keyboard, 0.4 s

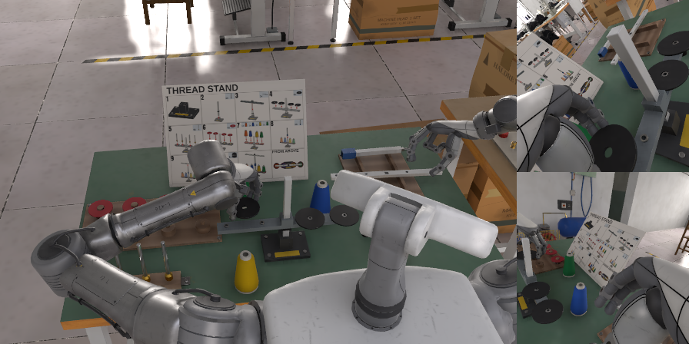R 389 785 975, -43 88 -22, -66 -14 74, 44, tips 14 21 134, 26 81 135, 7 81 136, -11 43 71. L -43 884 936, -2 100 0, -52 -1 -86, 69, tips 12 -8 134, 26 -93 135, 7 -92 135, -11 -45 63. Base. Camera 1028, -1 64 77, 100 1 0

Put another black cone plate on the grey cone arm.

R> d1 L> d38 f22 s14 q3 x15
